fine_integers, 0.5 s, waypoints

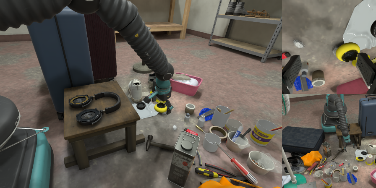R 784 141 121, 17 20 -96, -27 95 15, 96. Camera 420 -386 585, 36 77 -53, 91 -40 3
78379,14107,12070,-3749,29069,2692,9598

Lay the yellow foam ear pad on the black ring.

79359,15603,11850,1880,29316,4008,9600
